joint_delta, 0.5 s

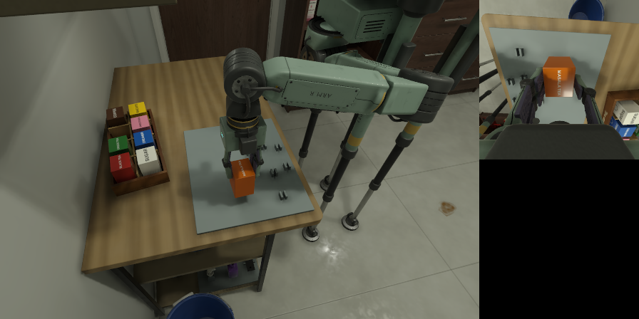R joints -96 105 75 105 72 100 77, 573 309 928, 0 0 -100, 100 1 0, 49. Torso joints 580. Base. Camera 681 687 1410, -17 -64 -75, -97 26 1

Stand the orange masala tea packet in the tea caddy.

R665553509414465509397498 B500500500
